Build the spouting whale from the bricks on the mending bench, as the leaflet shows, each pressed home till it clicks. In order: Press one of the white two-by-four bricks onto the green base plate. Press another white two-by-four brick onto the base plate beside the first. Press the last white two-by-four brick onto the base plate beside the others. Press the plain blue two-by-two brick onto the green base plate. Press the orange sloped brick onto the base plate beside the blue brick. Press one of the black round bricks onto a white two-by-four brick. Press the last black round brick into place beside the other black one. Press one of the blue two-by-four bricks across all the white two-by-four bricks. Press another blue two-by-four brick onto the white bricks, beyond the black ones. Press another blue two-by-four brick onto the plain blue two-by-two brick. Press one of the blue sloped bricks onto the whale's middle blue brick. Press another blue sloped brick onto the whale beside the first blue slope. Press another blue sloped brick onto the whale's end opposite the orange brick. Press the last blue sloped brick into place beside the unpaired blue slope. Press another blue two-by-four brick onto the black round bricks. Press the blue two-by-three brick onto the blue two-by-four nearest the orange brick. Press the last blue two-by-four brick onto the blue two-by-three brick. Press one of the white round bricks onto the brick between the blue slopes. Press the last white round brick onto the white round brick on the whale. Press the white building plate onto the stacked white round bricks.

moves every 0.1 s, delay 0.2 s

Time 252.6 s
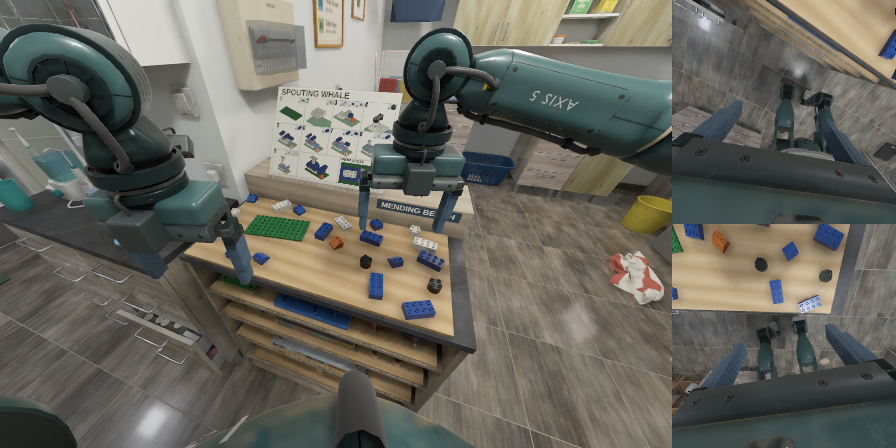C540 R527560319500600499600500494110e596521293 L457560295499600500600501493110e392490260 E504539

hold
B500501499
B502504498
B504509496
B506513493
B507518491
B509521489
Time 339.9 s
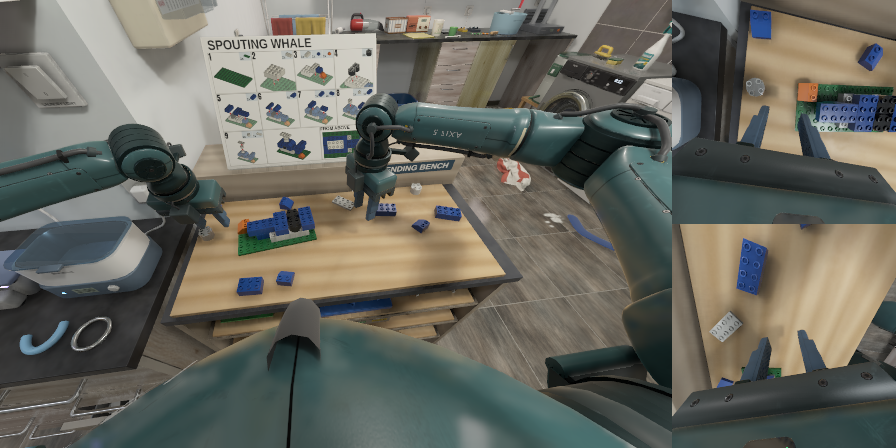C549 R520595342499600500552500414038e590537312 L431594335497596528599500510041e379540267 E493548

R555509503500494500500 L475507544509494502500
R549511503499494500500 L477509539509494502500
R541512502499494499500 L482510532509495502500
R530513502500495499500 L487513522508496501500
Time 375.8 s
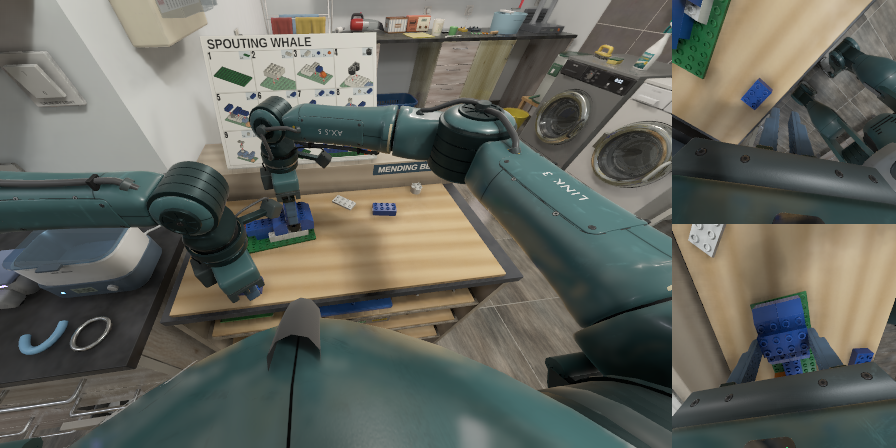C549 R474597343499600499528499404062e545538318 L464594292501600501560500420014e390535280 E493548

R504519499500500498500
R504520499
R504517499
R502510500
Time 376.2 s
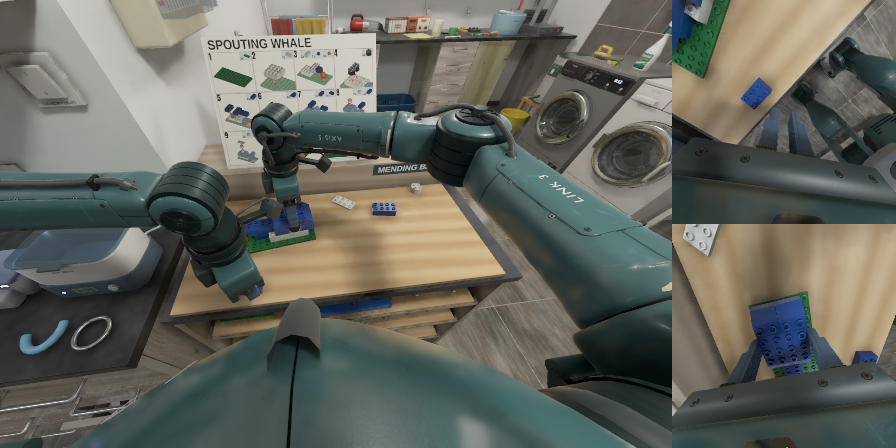C549 R474599344500600500528500404062e544539318 L464594293500600501560500420014e389536281 E493548

R500503500500500500500
R500501500
hold
hold
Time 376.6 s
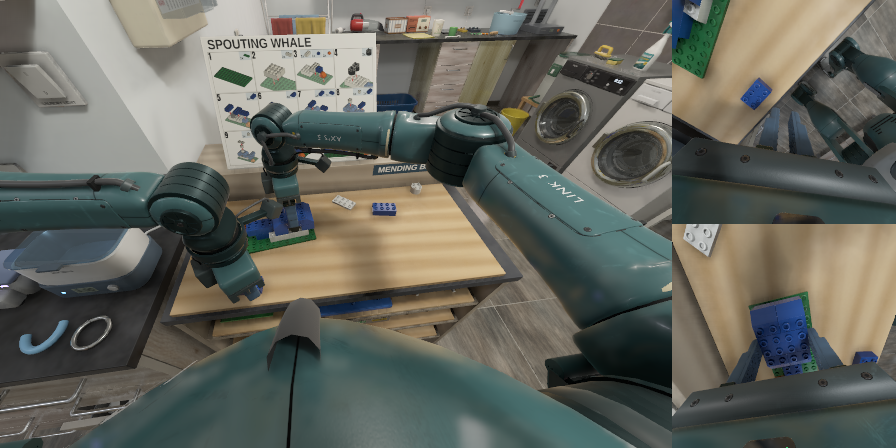C549 R474599343500600500528500404062e545539318 L464594292501600501560500420014e390535280 E493548

hold
R500500501500500500511 L500500501500502500527
L499501502500504500500
R500499500 L498501503499505500500
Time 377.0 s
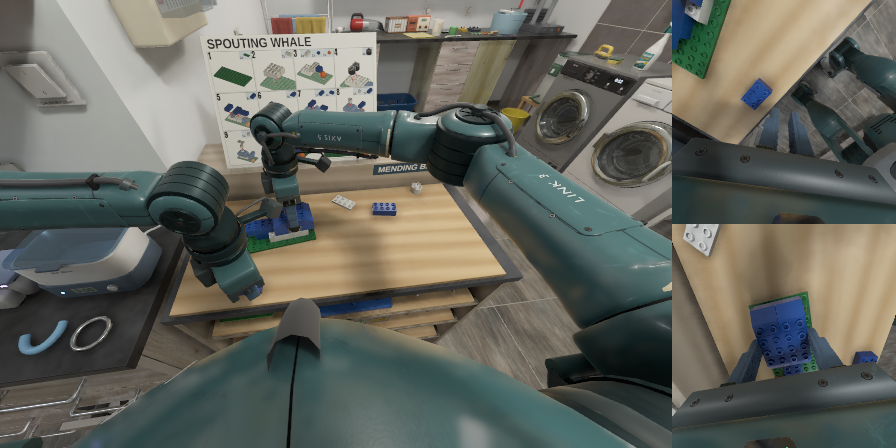C549 R474599343500600500528500404068e545539318 L464594292501600501559500419019e390535280 E493548

R500497500 L498502504499506500500
R500490500 L497502506500508500500
R502483501500499500500 L496503507501509500500
R511481503500494500500 L496503507500510500500
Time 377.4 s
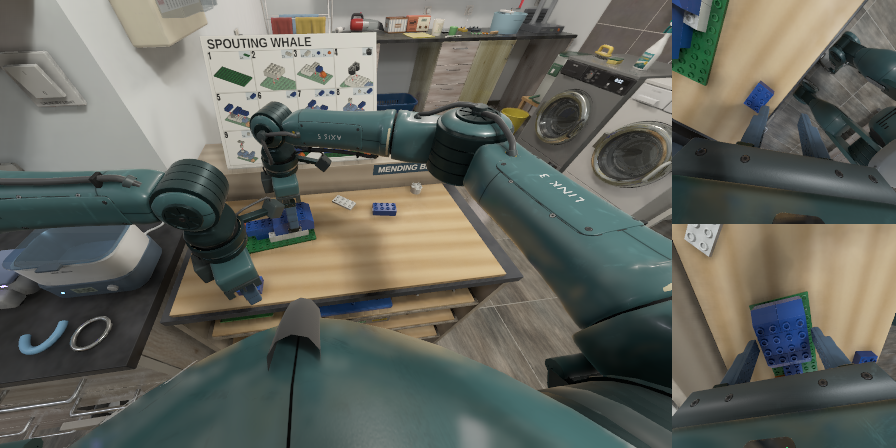C549 R474597343500600500528500404073e545538318 L463595294501600500551500414041e389536280 E493548

R523483507500489500500 L496504508500510501500
R539489512500482500500 L496504508500509501500
R550495516500475500500 L496504507500509500500
R556499517500469500500 L496504507500510500500
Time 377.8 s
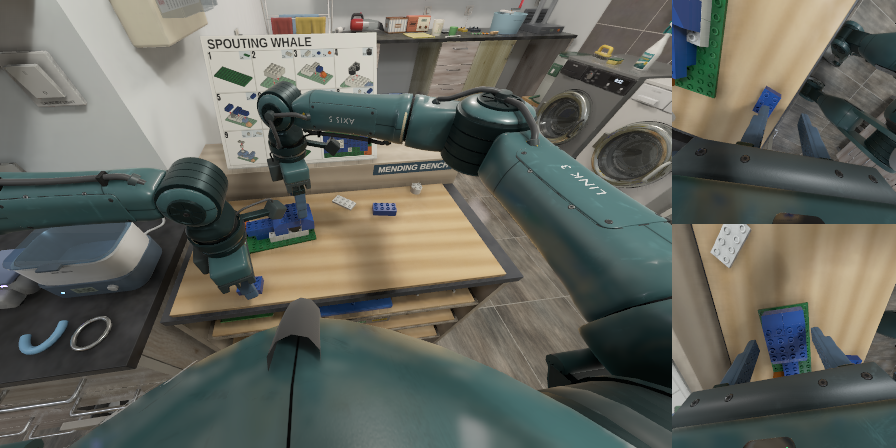C549 R483590346500600500542500409073e553534319 L461596297500600500539500408041e389537279 E493548

R557502517499465500500 L497505507500510500500
R557506517499464500500 L497506507500509500500
R556509517500464499500 L497506506500509500500
R555512517500466499500 L496507506500509500500
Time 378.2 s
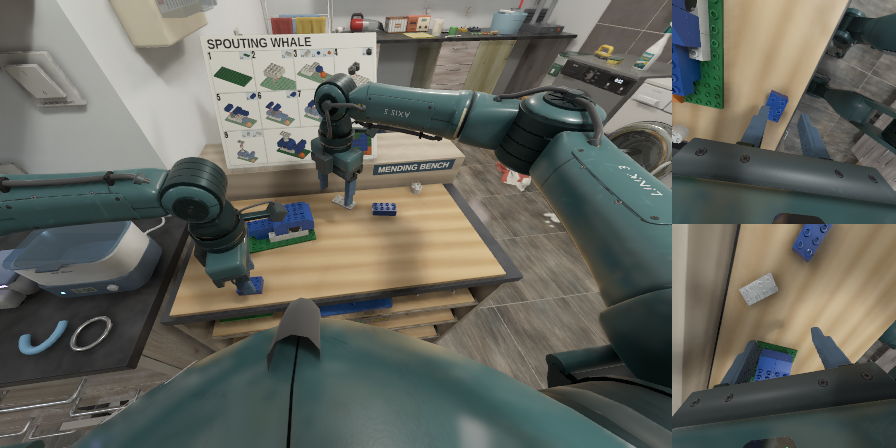C549 R507591353499600499579500439073e573535317 L459598300500600500525500403041e388538279 E493548

R552515516500469499500 L497507505500508500500
R545517514500473500500 L498507503500507500500
R534518510500478500500e519504492 L499506502501505500500
R522518507500484500500 L500505501501504500500
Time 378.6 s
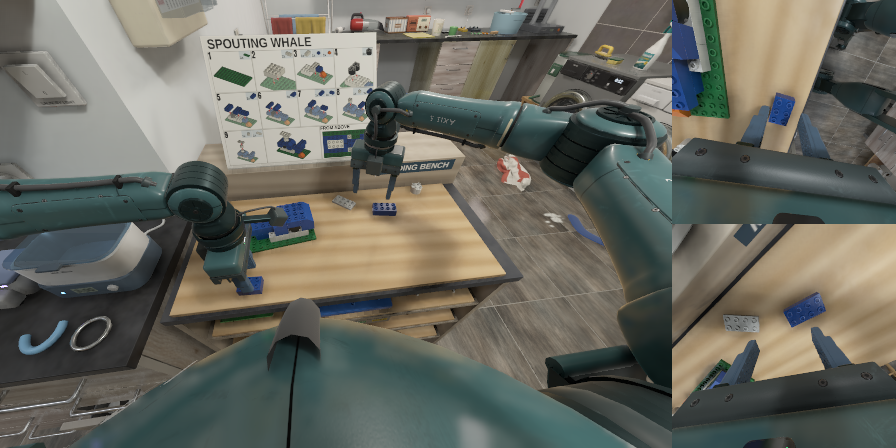C549 R528597360499600500598500480073e587538313 L458601302500600500514500401041e388539278 E493548

R512516504500489499500 L500503500500503500500
R505512501500494499500 L500504500
R501506500 L500504500
R499502500 L500503500
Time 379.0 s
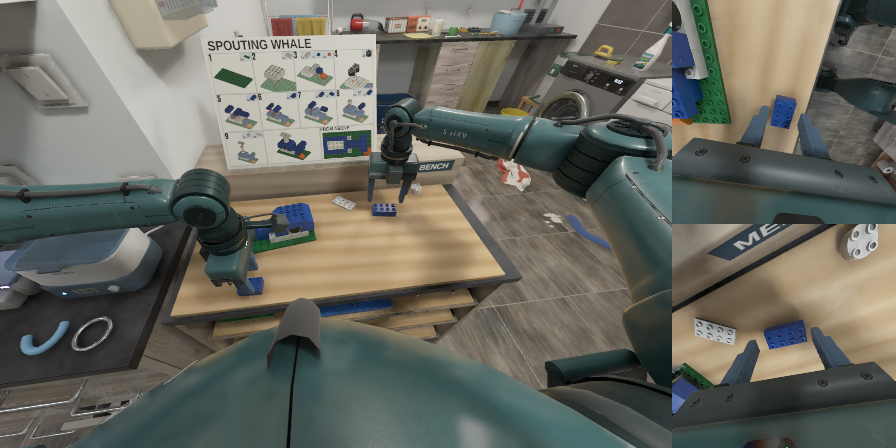C549 R534604362500600499600500498073e590541312 L458604302500600500509500400041e388540278 E493548

R499501500
hold
hold
L500503500500500500497
L500507500
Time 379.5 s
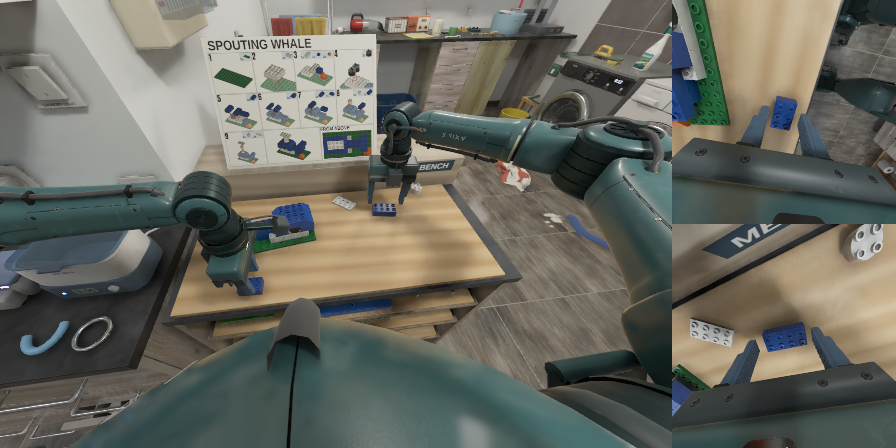C549 R534605362500600500600500498073e590541312 L458604303500600500509500400041e388541278 E493548

L500511500
L500513500
L500511500
L500507500
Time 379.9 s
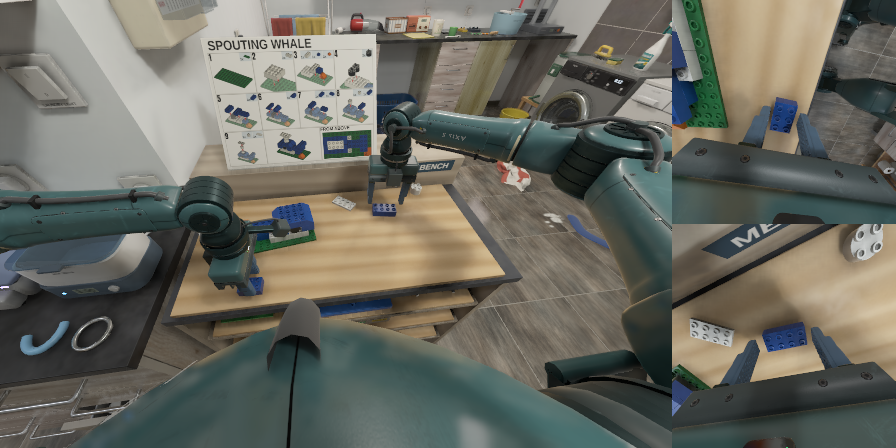C549 R534605362500600500600500498073e590541312 L458608303500600500509500400038e388543278 E493548

hold
hold
L500500500
hold
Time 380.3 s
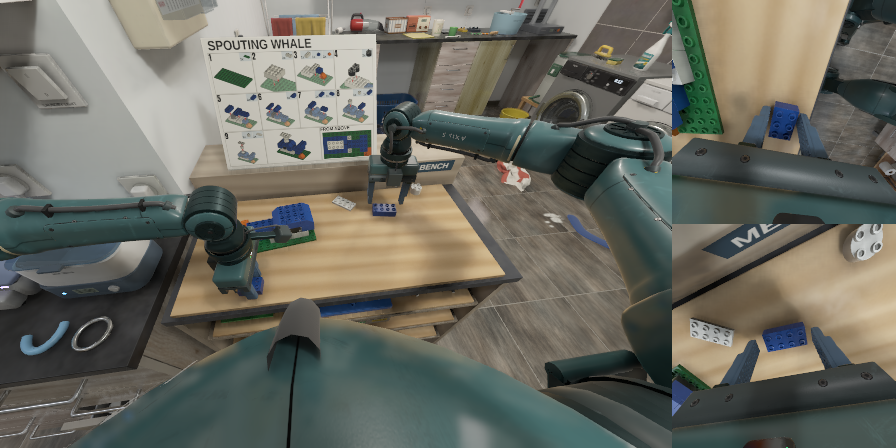C549 R534605362500600500600500498073e590541312 L458610303500600500509500400038e388544279 E493548

hold
L500500500500500500462
hold
hold
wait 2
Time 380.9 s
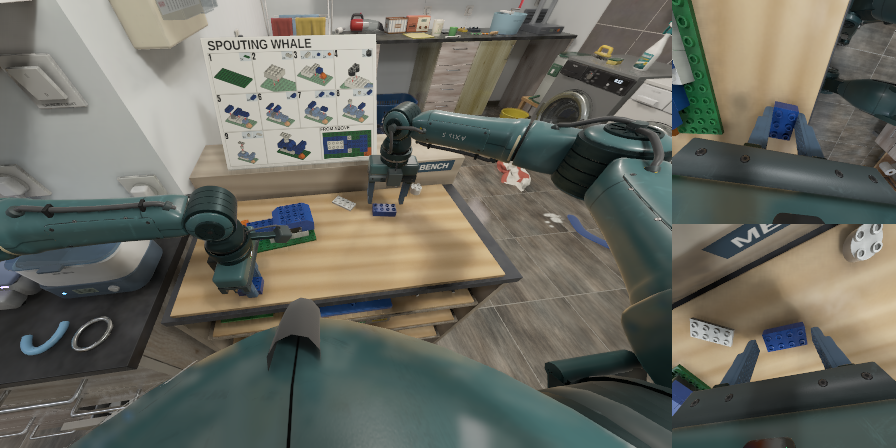C549 R534605362500600500600500498073e590541312 L458610303500600500509500400030e388544279 E493548

hold
L500497500
L500492500
L499484503500499500500
L498476508500498500500e500484501
L497472517500496500500
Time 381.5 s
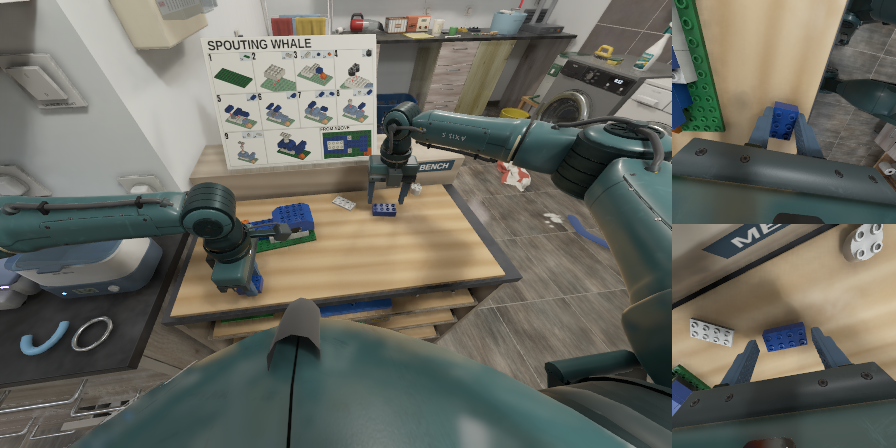C549 R534605362500600500600500498073e590541312 L458607303500600500510500400030e388542278 E493548

L495473528500495500500
L493476536500495500500
L492480541500496500500
L491485542500496500500
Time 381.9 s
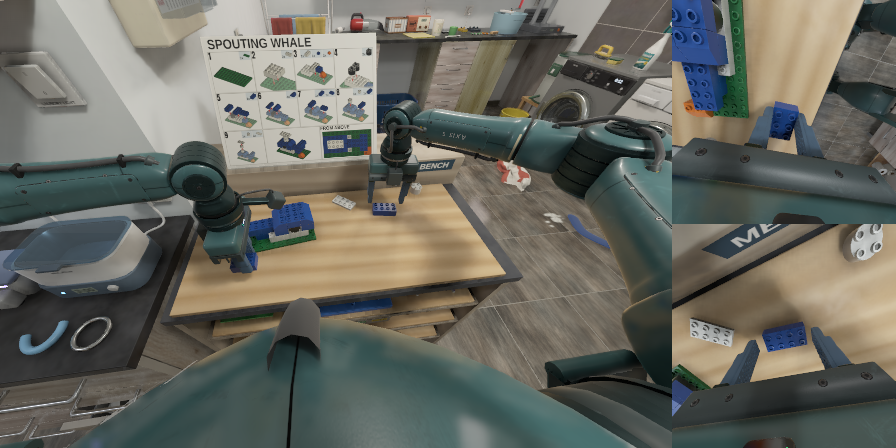C549 R534604362500600500600500498073e590541312 L456597311500600500515500401030e388537279 E493548

L491490541500495500500
L493495536501495500500
L494499530501495500500
L495504522501495501500
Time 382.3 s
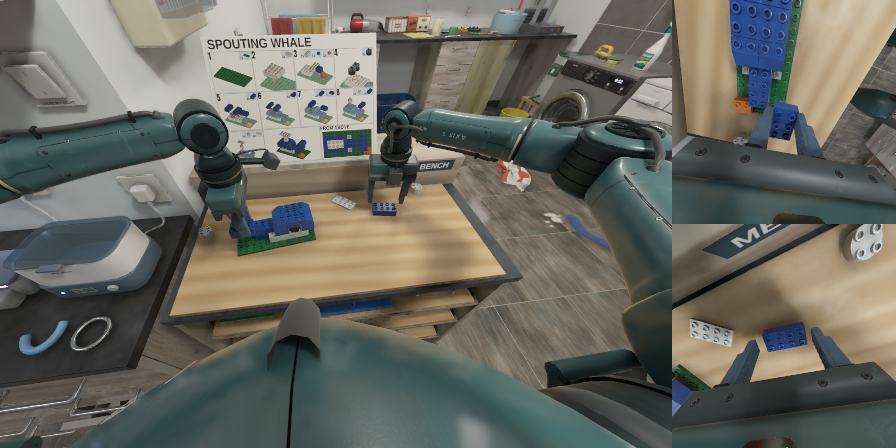C549 R534604362500600500600500498073e590541312 L453591328501600499522499402030e392534283 E493548

L497507514500496501500e506501505
L499509506500498500500e502501502
L500510502e501503501
Re500501500 L500509500e500503500
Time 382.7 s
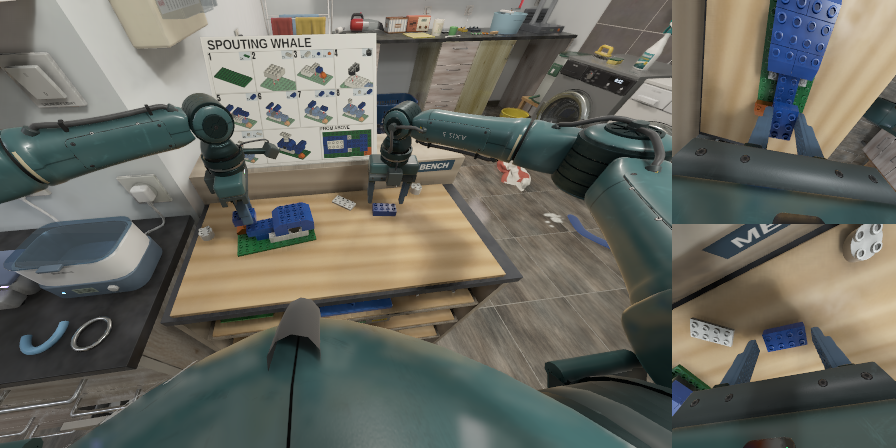C549 R534605362500600500600500498073e589541312 L451594337500600500528500404030e396536286 E493548

L500507500
hold
L500501500
hold
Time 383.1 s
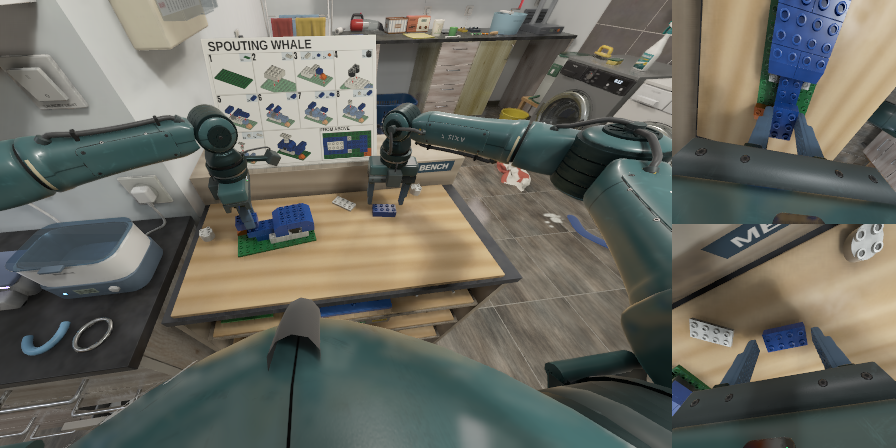C549 R534605362500600500600500498073e589541312 L451597337500600500528500404030e396537286 E493548

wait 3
R500503500500500500497 L500502500
R500507500 L500504500
R500512500 L500506500
R500514500 L500507500
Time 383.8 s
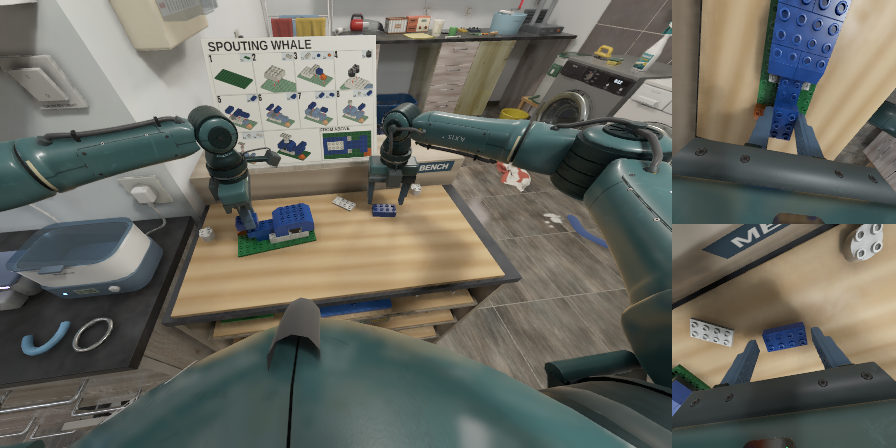C549 R534606362500600500600500498072e589542312 L451597337500600500528500404030e396537286 E493548

R500511500 L499509499500500501500
R500507500 L498511498
L498511498499500501500
hold
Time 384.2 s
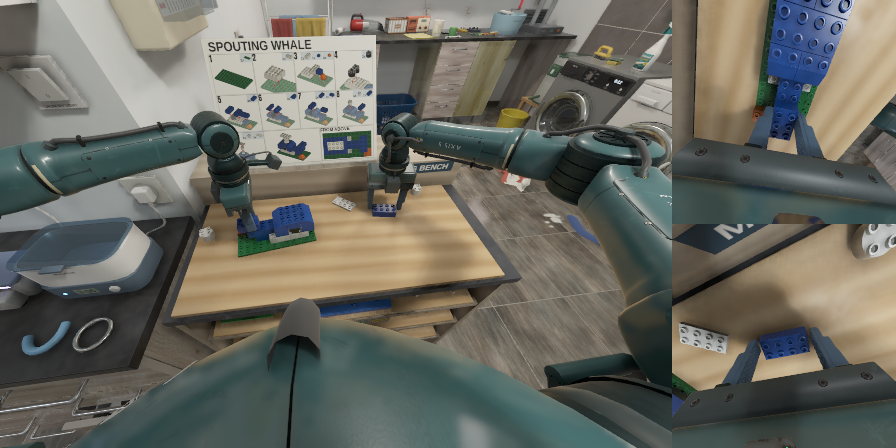C549 R534611362500600500600500498070e589544312 L451600337500600501528501404030e396539286 E493548

L499505499
L500501500500500500500
L500500500
hold
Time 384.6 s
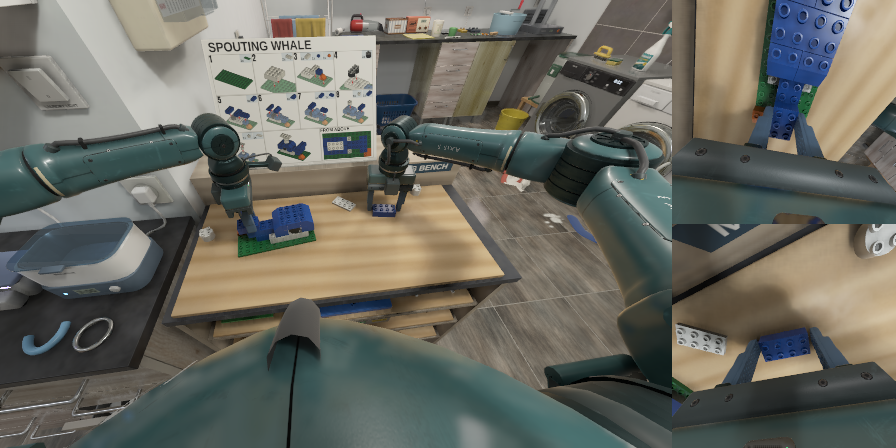C549 R534611362500600500600500498070e589544312 L451600337500600501528501404030e396539286 E493548

R500500500
hold
R500500500500500500460 L500500500500500500511
R500500500500500500460
R500500500500500500460 L500499500
